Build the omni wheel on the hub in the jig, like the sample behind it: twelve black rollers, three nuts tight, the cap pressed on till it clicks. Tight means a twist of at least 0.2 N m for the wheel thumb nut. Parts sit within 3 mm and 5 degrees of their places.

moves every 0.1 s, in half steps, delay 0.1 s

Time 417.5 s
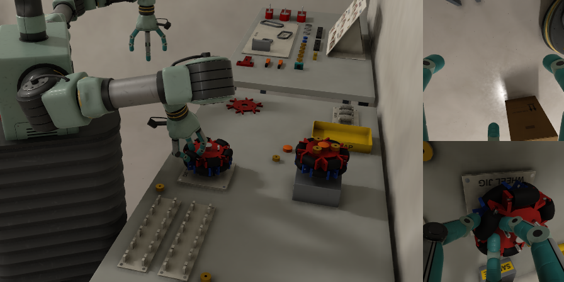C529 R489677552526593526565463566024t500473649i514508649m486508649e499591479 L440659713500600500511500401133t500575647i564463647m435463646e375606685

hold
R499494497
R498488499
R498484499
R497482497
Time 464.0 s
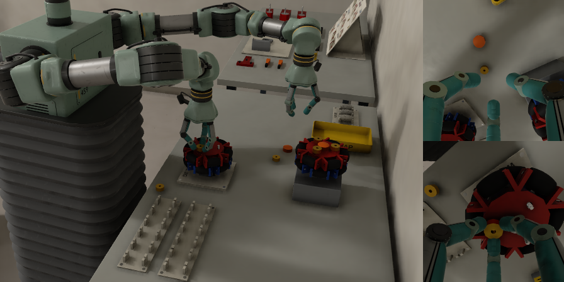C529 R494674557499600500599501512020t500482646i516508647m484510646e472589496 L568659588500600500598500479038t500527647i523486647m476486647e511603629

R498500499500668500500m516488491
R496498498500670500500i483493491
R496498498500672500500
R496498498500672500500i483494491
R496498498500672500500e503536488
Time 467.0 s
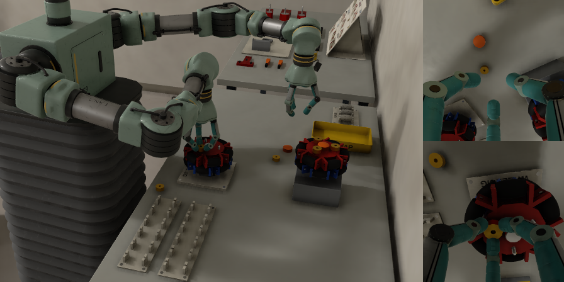C529 R494674557500600500578500563018t500483646i514508646m484508647e471628492 L568659588500600500598500479038t500527647i523486647m476486647e511603629

R498498499500498500500t500510496i487496494m512490493
R497496497500486500500t500503499i496498498m505497498
R497494497500470500500t500499500i501500500m500501500
R497492497500442500500t500498500i502501500m499501500
R498490499500414500500t500497500i503502500m498502500
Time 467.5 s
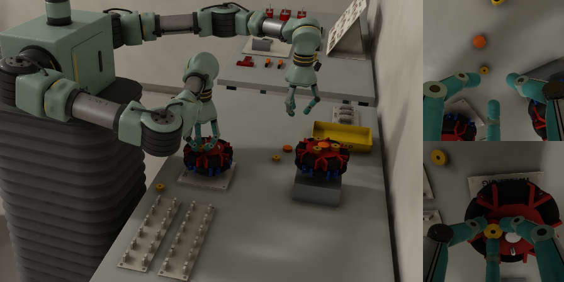C529 R494674557500600500572500569021t500481647i515509647m482509647e472627492 L568659588500600500598500479038t500527647i523486647m476486647e511603629

R498490499500382500500t500497500i503502500m497502500
R497492501500358500500t500497500i504502500m497502500
R496496498500342500500m498501500
R496496498500334500500t500498500
R496498498500330500500
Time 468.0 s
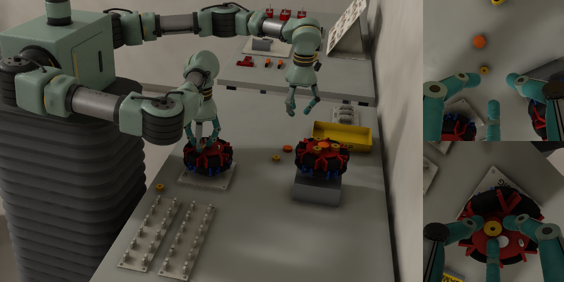C529 R495673557500600500501500600030t500477647i520512647m479511647e472620491 L568659588500600500598500479038t500527647i523486647m476486647e511602629

R496498498500328500500
R496498498500328500500
R498496499500328500500e501460503
R496496498502328501500
R498496499502328501500
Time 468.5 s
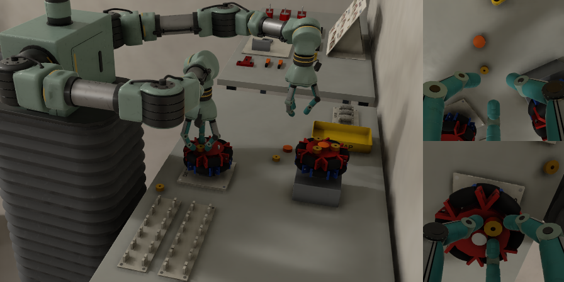C529 R494673557500600499411500546031t500476647i520512647m479511647e473610491 L568659588500600500598500479038t500527647i523486647m476486647e511602629

R496498498500328500500
R496498498501328498500
R496498498501328498500
R496496498500328500500
R498496499500328500500
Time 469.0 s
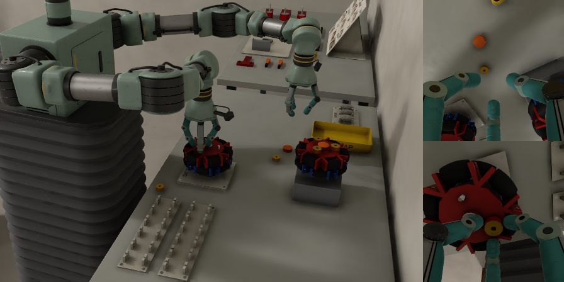C529 R495673557500600500420500441031t500476647i520512647m479511647e473602491 L568659588500600500598500479038t500527647i523486647m476486647e511603629

R498496499500328500500
R498498499500328500500
R496498498500328500500
R496498498500328500500
R496498498500328500500
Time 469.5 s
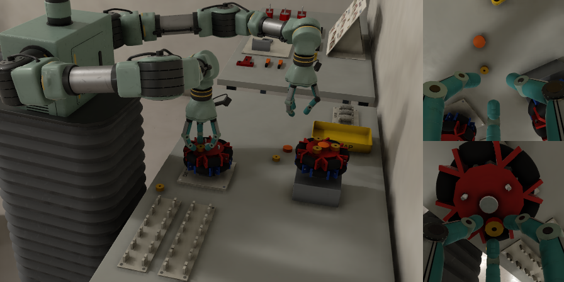C529 R495673557500600500517500402031t500476647i520512647m479511647e472595493 L568659588500600500598500479038t500527647i523486647m476486647e511603629

R498498499500328500500
R498496499500328500500e499484508
R498496499500328500500
R496496498500328500500
R496498498500328500500
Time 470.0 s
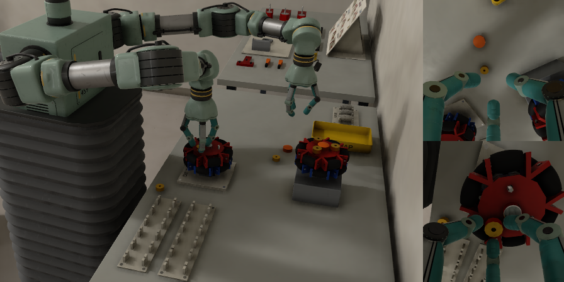C529 R495673557500600499596500472031t500476647i520512647m479511647e472590495 L568659588500600500598500479038t500527647i523486647m476486647e511603629

R496498498500336500500
R496498498500376500500
hold
hold
hold
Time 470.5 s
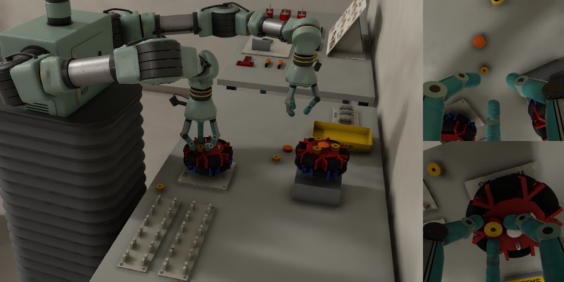C529 R494673557500600500585500553031t500476647i520512647m479511647e471587496 L568659588500600500598500479038t500527647i523486647m476486647e511603629

hold
hold
R498500499500512500500t500505500i496498500m505498500
R498502499500530500500t500512500i490494500m511495500
R499504497500558500500t500505498i495497498m506497498
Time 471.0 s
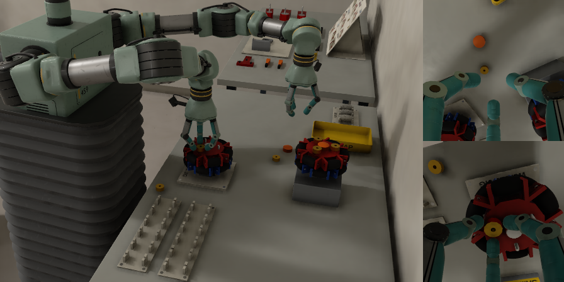C529 R494673557500600500584500554027t500479647i518511647m481510647e471587496 L568659588500600500598500479038t500527647i523486647m476486647e511603629

R499504497500586500500t500502499i497498499m502499499
R498504499500618500500t500506497i494497497m506495496
R498502499500644500500t500511496i487494494m512492494
R496502498500660500500t500515494i482491491m517488491
R496502498500668500500e504534486
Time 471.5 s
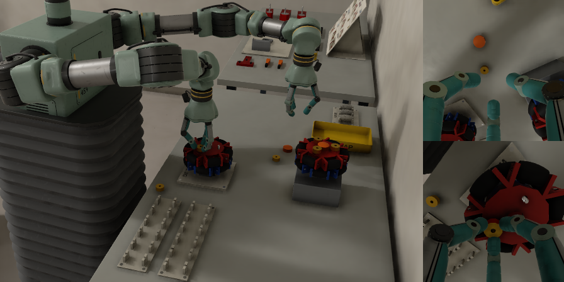C529 R495674557500600499600500493019t500483646i515508646m485510646e472589496 L568659588500600500598500479038t500527647i523486647m476486647e511603629

R497502497500670500500
R496502498500672500500i483492491m517488490
R497502497500674500500
R496502498500674500500
R496502498500674500500
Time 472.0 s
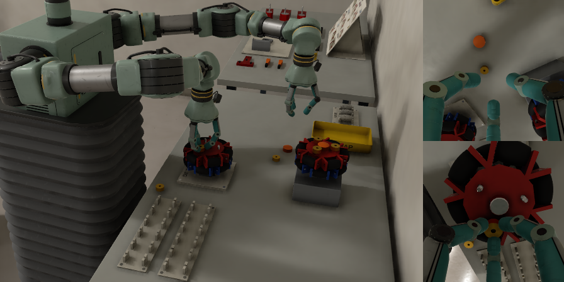C529 R495674557500600500539500408018t500484646i515508646m485510647e472594494 L568659588500600500598500479038t500527647i523486647m476486647e511603629

R496502498500672500500
R494500498500672500500
R494500500500672500500i482493491m517487490
R496500500500674500500e502548490
R496502500500674500500
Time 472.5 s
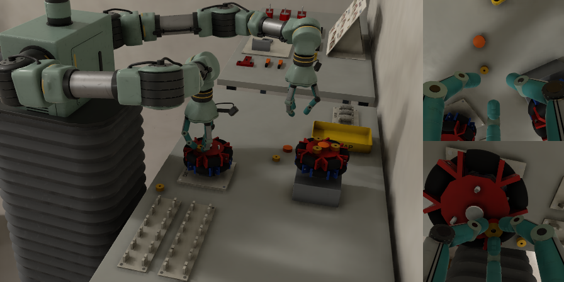C529 R495674557500600500435500424018t500484646i515508646m485509647e472600492 L568659588500600500598500479038t500527647i523486647m476486647e511603629

R496502500500674500500
R496502500500672500500
R496500500500672500500
R497500501500672500500 L496498500
R497502501500674500500
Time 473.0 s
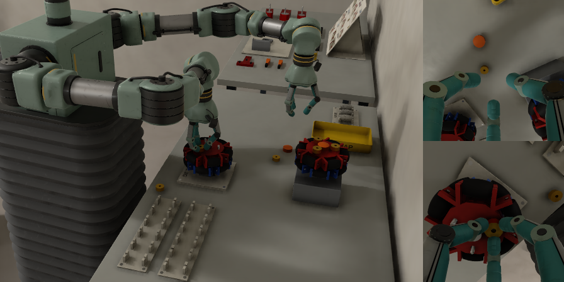C529 R495674557500600500403500524018t500484646i515508646m485509647e473608490 L568659588500600500598500479038t500527647i523486647m476486647e511603629

R497502501500674500500
R497502501500674500500
R500500500500672500500
R500500500500672500500
R500500500500672500500i481494491m516487490e495564507
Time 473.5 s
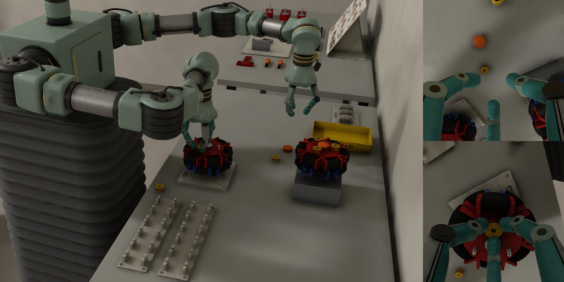C529 R494674557500600500479500598018t500484646i515508646m485509647e473616490 L568659588500600500598500479038t500527647i523486647m476486647e511603630

R500500500501674498500
R500502500501666498500
R500502500501624498500
R499502497500576500500
hold
